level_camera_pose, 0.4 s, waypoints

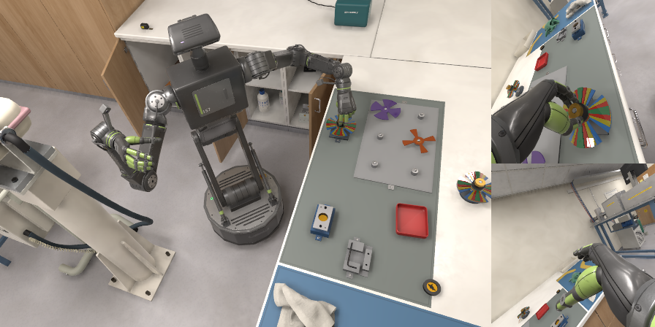R -409 777 674, 97 22 -3, 5 -34 -94, 96, tips 15 -12 123, 21 106 124, 4 106 125, -13 107 122, -28 104 102. L 260 1200 1106, 1 100 0, -4 0 100, 24, tips 17 -26 124, 24 -65 125, 5 -64 124, -10 -43 56, -22 -42 50. Base. Camera 1280, -12 79 60, 99 15 0
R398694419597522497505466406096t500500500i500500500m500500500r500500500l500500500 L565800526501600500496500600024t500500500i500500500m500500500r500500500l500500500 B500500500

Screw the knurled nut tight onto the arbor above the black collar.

R398694418598522497505467406096 L565800526501600500549499587008t500466486i498517494m500514493
